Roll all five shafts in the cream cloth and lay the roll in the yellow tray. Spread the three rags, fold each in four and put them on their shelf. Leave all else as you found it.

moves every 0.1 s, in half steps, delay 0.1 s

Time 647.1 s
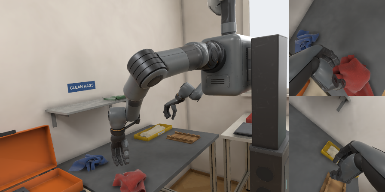C508 R535581568492599507422490562022t517527624i525566625m506566625r486566621e630506597 L468602463520588458536453419047t517485623i526422625m506422624r485422621e500503395

L500510506488516495500
L500512506486516495500
L500514506486516495500
L500516506486516497500
L500514506486516497500
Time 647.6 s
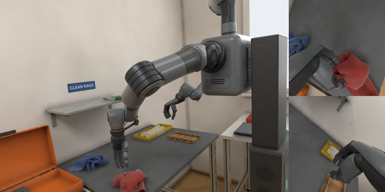C508 R535581568492599507422490562022t517527624i525566625m506566625r486566621e630506597 L468606464516581444521442421047t517485623i526422625m506422624r485422621e498511401

L502512506488514497500
L502508504492510498500
L500504502496506500500
hold
hold
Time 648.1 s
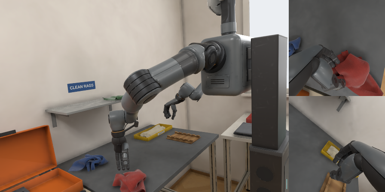C508 R535581568492599507422490562022t517527624i525566625m506566625r486566621e630506597 L468608465511576436513435425047t517485623i526422625m506422624r485422621e496515405

hold
hold
L500508500
L500516500
L502518500
L502518500
